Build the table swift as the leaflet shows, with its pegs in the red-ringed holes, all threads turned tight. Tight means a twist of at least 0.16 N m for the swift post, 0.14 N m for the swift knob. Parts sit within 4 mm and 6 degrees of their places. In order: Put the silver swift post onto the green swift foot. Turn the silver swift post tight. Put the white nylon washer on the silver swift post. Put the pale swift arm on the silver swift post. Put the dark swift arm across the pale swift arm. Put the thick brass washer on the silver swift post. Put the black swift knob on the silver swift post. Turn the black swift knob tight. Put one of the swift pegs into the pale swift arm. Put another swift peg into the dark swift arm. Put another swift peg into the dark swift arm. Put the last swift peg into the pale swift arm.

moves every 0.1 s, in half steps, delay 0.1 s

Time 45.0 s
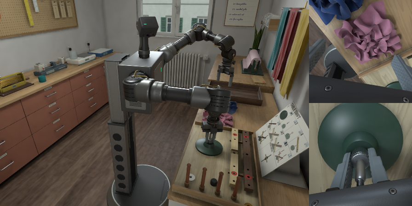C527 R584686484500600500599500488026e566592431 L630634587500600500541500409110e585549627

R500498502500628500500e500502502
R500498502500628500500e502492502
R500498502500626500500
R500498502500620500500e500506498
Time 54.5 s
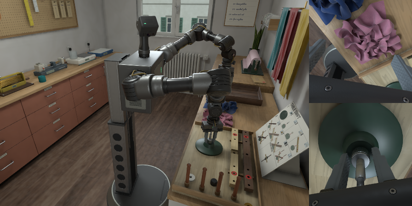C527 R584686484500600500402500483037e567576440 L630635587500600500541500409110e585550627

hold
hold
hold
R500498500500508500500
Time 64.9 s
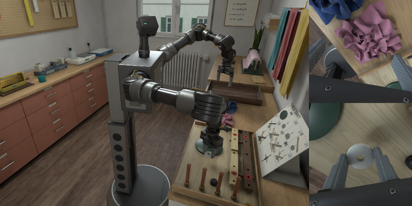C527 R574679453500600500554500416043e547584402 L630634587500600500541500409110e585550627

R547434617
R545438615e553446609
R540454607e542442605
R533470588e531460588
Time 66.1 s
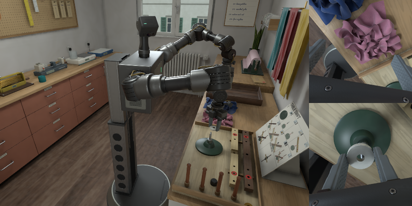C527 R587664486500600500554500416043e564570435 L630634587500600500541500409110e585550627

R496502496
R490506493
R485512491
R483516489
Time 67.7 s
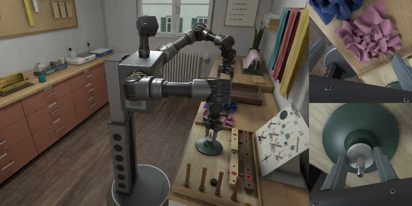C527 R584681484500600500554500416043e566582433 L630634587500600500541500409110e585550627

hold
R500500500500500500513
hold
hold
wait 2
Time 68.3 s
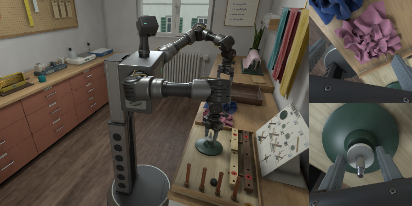C527 R584681484500600500554500416056e566583433 L630634587500600500541500409110e585550627

hold
R500492500
R500480500
R504456496500498500493e494460502
R513428491500492500500
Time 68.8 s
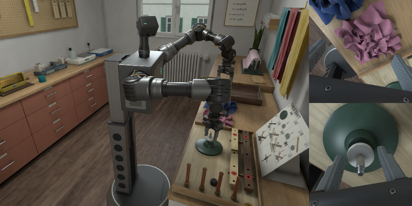C527 R584679484500600500554500416056e566581433 L630634587500600500541500409110e585550627

R527420482500482500500
R548434467500470500500
R567474454500460500500
R584516445500452500500
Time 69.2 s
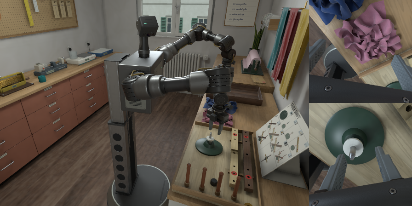C527 R589665481500600500564500423049e563570431 L630634587500600500541500409110e585550627

R586550443500450500500e513528515
R586568443498448500500e519538525
R571572452498456500500e520546529
R552572463500466498500e517552521
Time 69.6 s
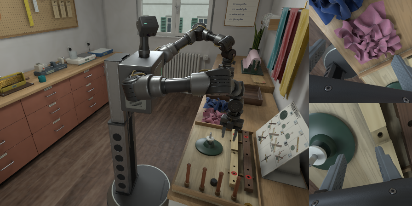C527 R606672469499600500586501449049e565574434 L630634587500600500541500409110e585550627

R533562478500480498500
R515544491
R504526498
hold
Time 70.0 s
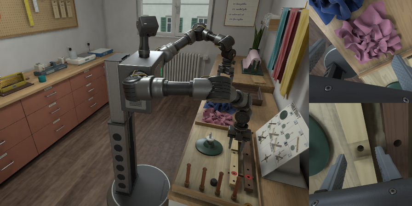C527 R614684464499600500593501463049e567583438 L630634587500600500541500409110e585550627

hold
hold
hold
R498508500
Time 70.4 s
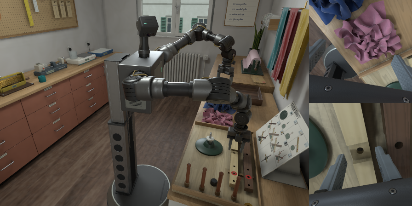C527 R614686464500600500593500463049e568584438 L630634587500600500541500409110e585550627

R498518500
R498528500500498500500
R500532500
R500526500
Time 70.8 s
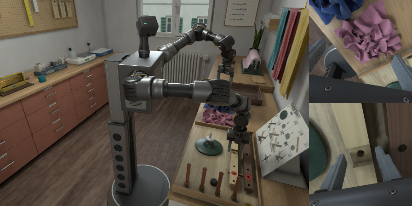C527 R614690464500600500593500464049e568586438 L630634587500600500541500409110e585550627

R500516500
hold
hold
hold
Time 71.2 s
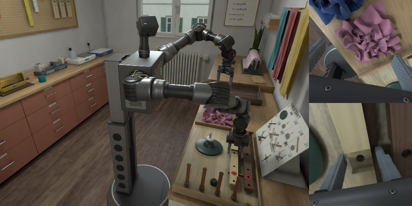C527 R614693464500600500593500464049e568589438 L630634587500600500541500409110e585550627

R500500500500500500460
R500500500500500500460
R500500500500500500460
hold
R500500500500500500464
hold
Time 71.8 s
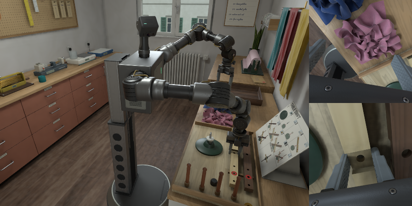C527 R614693464500600500593500464036e568589438 L630634587500600500541500409110e585550627

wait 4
R500486500
R496472502
R485448509
R469430520
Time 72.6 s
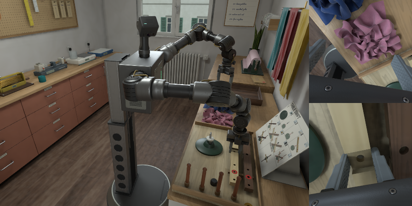C527 R613689464500600500593500464036e568588438 L630635587500600500541500409110e585550627

R446420537
R425422550500500500500
R410424559
R406430562
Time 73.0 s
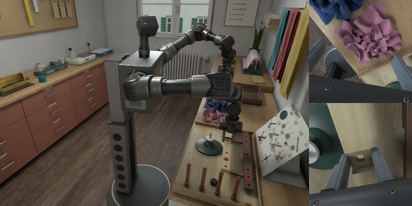C527 R599672474501600500593499464036e564574432 L630634587500600500541500409110e585550627

R412448557e490458501
R427466548e495470510
R454486531e500486508
R475500517e502498506
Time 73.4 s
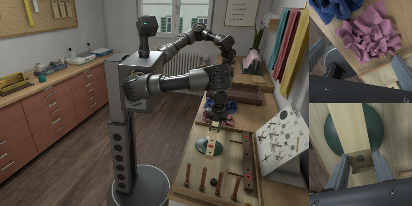C527 R586665483501600500593499464036e563568433 L630634587500600500541500409110e585550627

R492504507
hold
hold
R498498500
hold
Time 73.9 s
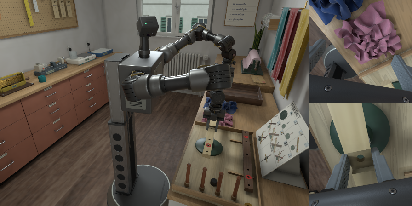C527 R584665484500600500593500464036e563568434 L630634587500600500541500409110e585550627

R498500500
R500504500
R500510500
R498516500
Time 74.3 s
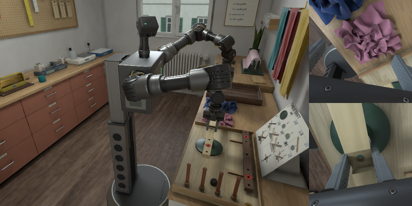C527 R584666484500600500593500464036e563569434 L630634587500600500541500409110e585550627

R498522502
R500526500
R500528500
R500530498
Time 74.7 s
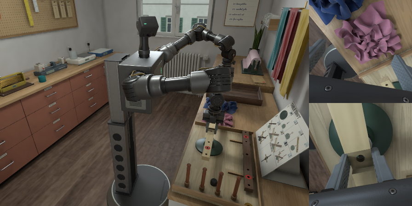C527 R584670484500600500593500464036e564572434 L630634587500600500541500409110e585550627

R500532498
R500528498
R500522498
R500512500
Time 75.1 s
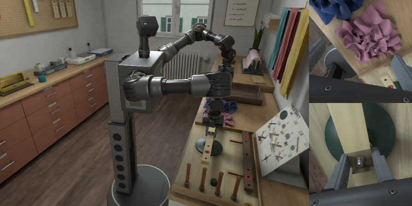C527 R584677484500600500593500464036e565577434 L630634587500600500541500409110e585550627

R500504500
R500502500
hold
hold
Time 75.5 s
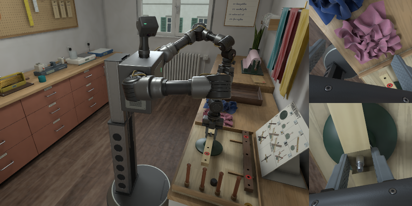C527 R584679484500600500593500464036e566579434 L630634587500600500541500409110e585550627

R500500500500500500512
hold
hold
hold
R500498500
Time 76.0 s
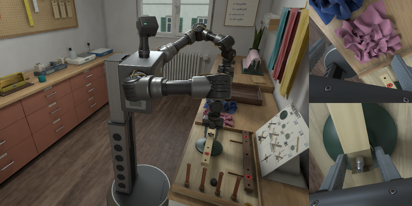C527 R584679484500600500593500464048e566579434 L630634587500600500541500409110e585550627

R500484500
R500464498500498500500
R506436494500486500500e486444495
R515414487500466500500
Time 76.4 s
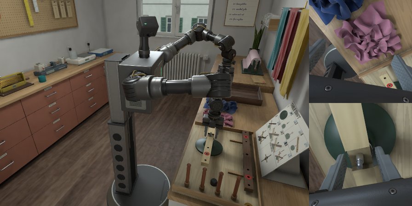C527 R584676484500600500593500464048e565576434 L630635587500600500541500409110e585550627

R530422476500436500500
R542446466500410500500
R551482459500392500500e490472499
R555508457500384500500e498484506
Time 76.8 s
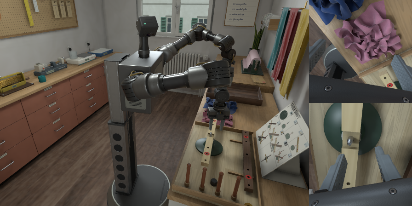C527 R589661479500600500600500504048e561564432 L630634587500600500541500409110e585550627

R555522457500382500500e503496512
R555524457500380500500e507502514
R555524455500378498500e507502516
R555524455500380498500
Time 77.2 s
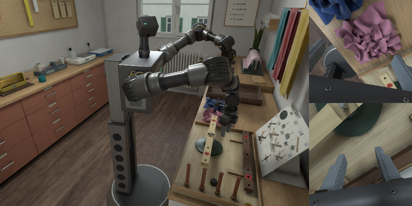C527 R601664471499600500564500576048e561562434 L630635587500600500541500409110e585550627

R555524457500382498500
R555522457500384500500e513524515
R555522457500384498500e516538507
R553524457500386498500e516544507
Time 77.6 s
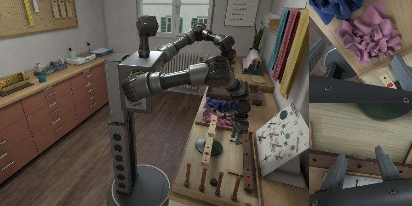C527 R612669462499600500487500599048e564565438 L630634587500600500541500409110e585550627

R551528459500388498500e517550511
R548534463500390500500e517562513
R540546468498412498500e517570513
R525558480500440498500e513570513
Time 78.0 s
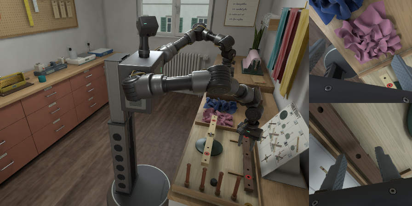C527 R622674453499600500421499561048e567575440 L630634587500600500541500409110e585550627

R513554489500468498500e508556504
R504540496e504540502
R500520500e500524500
hold
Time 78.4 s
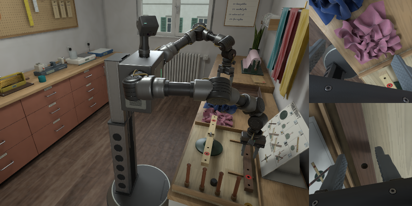C527 R626685451500600500407500536048e569587442 L630635587500600500541500409110e585549627

R500500500
hold
hold
R500508498 Le496506498
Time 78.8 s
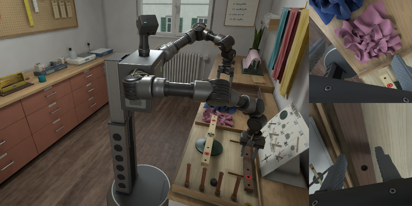C527 R626686451500600500407500536048e569588442 L630635587500600500541500409110e585549627

R500518498
R498528500e502534502
R500530500e502540506 Le500502500
R498528498e502536506
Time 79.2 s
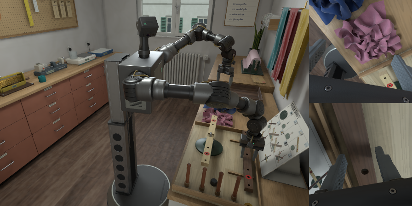C527 R626689451500600500407500536048e569592442 L630634587500600500541500409110e585549627

R500518500e502524504 Le498506500
R502502500500500500500
hold
hold
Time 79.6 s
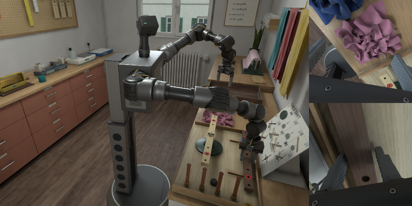C527 R626693450500600500407500536048e569597442 L630635587500600500541500409110e585550627

R498500500500500500460
R500500500500500500460
R500500500500500500460
R500500500500500500490
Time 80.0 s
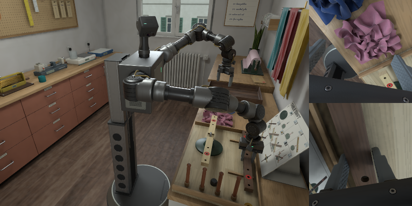C527 R626693450500600500407500536036e569597442 L630634587500600500541500409110e585550627

R500500500500500500490
R500500500500500500490
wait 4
R500486500
R498470502500502500500
R490442507500510500500
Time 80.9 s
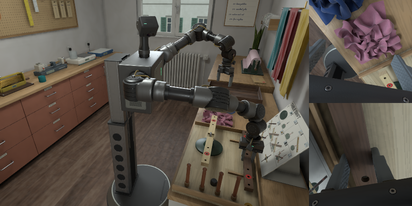C527 R626691450500600500407500536036e569596442 L630635587500600500541500409110e585550627

R475420517500520500500
R454410533500540500500
R431412552500560500500
R414424565502576500500e473454446
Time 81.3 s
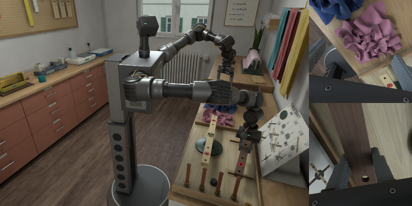C527 R619676455500600499416500555036e567586435 L630634587500600500541500409110e585550627

R404436570502586500500e474442462
R397454574502590500500e481450479
R395466576502590502500e489470489
R395478576502588502500e498494500
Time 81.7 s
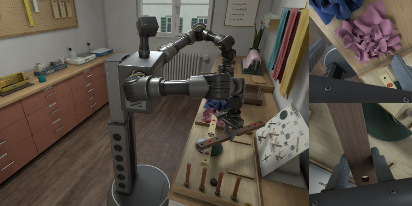C527 R600665469501600499463501593036e562575427 L630634587500600500541500409110e585550627

R397486574502588502500e503492512
R408500567502580502500e506476528
R420518557502568502500e510478537
R446528539500544502500e512500529
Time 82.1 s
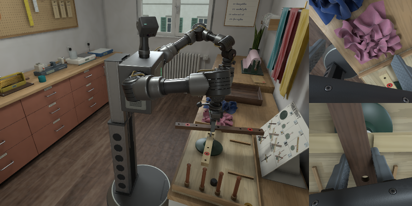C527 R581663483501600500522500598036e562572429 L630634587500600500541500409110e585550627

R473528520500522502500e511516517
R492518506e506514506
R498510500e502506502
R498502500500500498500
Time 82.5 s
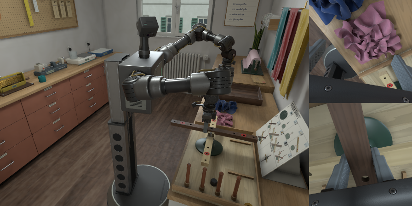C527 R576668487499600500536500593036e564573433 L630635587500600500541500409110e585550627

hold
hold
hold
hold
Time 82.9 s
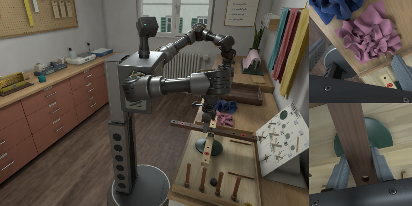C527 R576668487500600500536500593036e564573433 L630634587500600500541500409110e585550627

R500502500
R500506500
R500514500
R500518498
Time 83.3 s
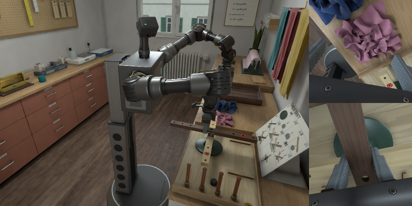C527 R576669487500600500536500593036e564574433 L630634587500600500541500409110e585550627

R500520498
R500516500
R500510500
R500504500
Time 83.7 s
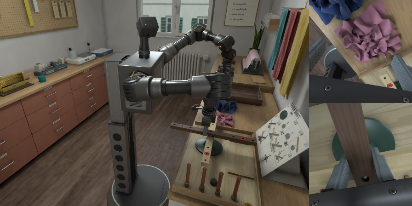C527 R576673487500600500536500593036e565577433 L630634587500600500541500409110e585550627

hold
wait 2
R500500500
R500502500
R500506500
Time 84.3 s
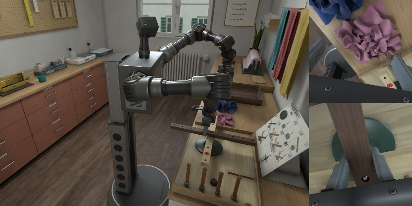C527 R576674487500600500536500593036e565578433 L630634587500600500541500409110e585550627

R500508498
R498508498
R500508498
R500506500
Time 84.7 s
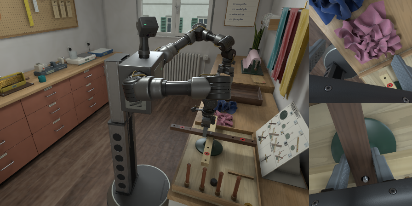C527 R576675487500600500536500593036e565579433 L630634587500600500541500409110e585550627

R500504500
hold
hold
hold
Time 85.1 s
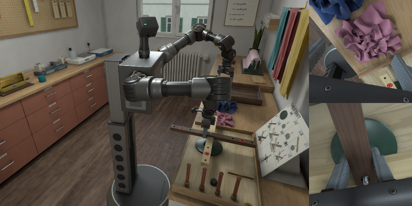C527 R576677487500600500536500593036e565580433 L630634587500600500541500409110e585550627

R500500500
R500502500
R500506500
R500508500
R500506502
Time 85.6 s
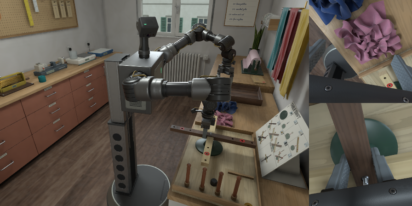C527 R576678487500600500536500593036e566581433 L630634587500600500541500409110e585550627

R500504502
hold
R498502500500500500512
R498500500
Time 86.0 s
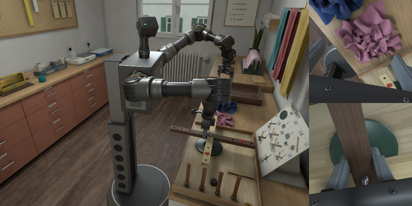C527 R576679487500600500536500593036e566582434 L630634587500600500541500409110e585550627

hold
hold
R500498500
R500484500
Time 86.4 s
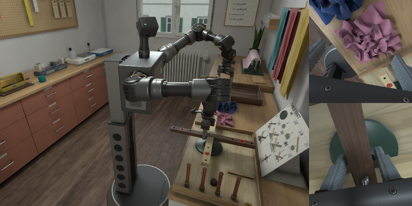C527 R576679487500600500536500593048e566582434 L630634587500600500541500409110e585550627

R500464498
R503436486500494500500
R508414466500486498500
R516418437500472496500e457428445
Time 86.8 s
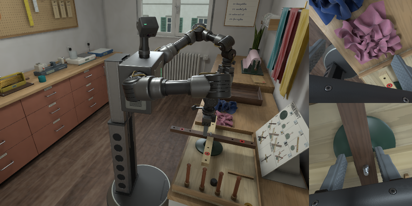C527 R576669485500600500534500594048e564577432 L630635587500600500541500409110e585550627

R524434407498460494500
R529458382498450492500
R534478372498446492500
R534488366500442492500
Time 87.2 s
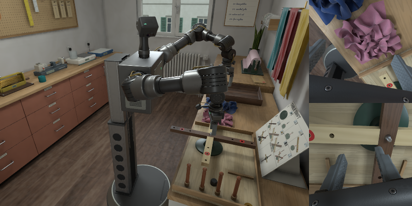C527 R581657466505600500505500600048e554565418 L630634587500600500541500409110e585550627

R534490368501442490500
R534490366501440490500e425502421
R534490368503440490500e430502436
R534488370505440490500
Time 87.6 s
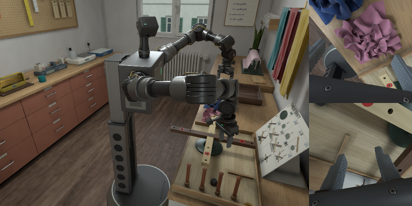C527 R589655438511599505464499593048e539566400 L630634587500600500541500409110e585550627

R532490370505442490500
R532490368504440492500
R532490368504440492500e485514485
R532500376504444492500e506522496
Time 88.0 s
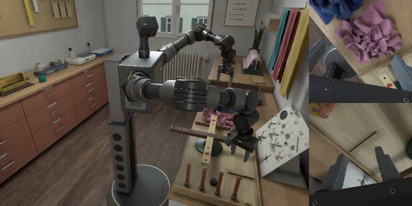C527 R595653412512598514430499571048e528567391 L630634587500600500541500409110e585550627

R527522387504448494500e528536508
R519560413504460496500
R514594441504472498500
R508618464502482498500
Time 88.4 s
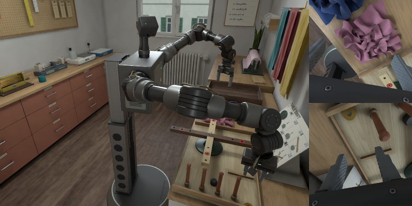C527 R600660391510597522411499546048e533574392 L630634587500600500541500409110e585550627

R505628478500488498500
R503622490
R502602496498496500500
R500570502
